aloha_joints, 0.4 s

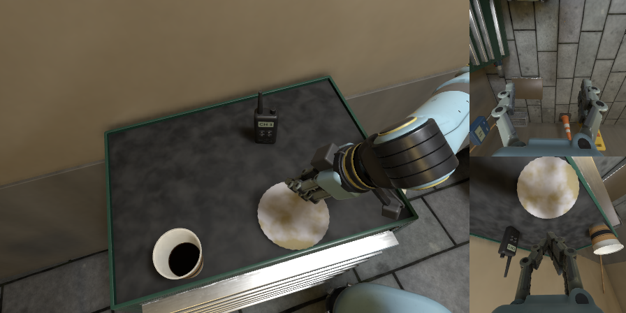R joints -8 40 130 16 -101 64, 373 -424 149, 36 -34 -87, 71 71 1, 0. L joints 50 0 55 0 -105 0, 617 241 136, 0 0 -100, 0 100 0, 104. Torso joints 667. Camera 513 -234 639, -7 -50 -86, -96 26 -7
[0.876, -0.001, 0.956, -0.001, -1.831, 0.001, 1.00, -0.141, 0.706, 2.278, 0.272, -1.754, 1.114, 0.00, 0.667]

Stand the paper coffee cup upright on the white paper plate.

[0.870, -0.001, 0.938, -0.001, -1.808, 0.001, 1.00, -0.154, 0.686, 2.261, 0.249, -1.731, 1.101, 0.00, 0.703]
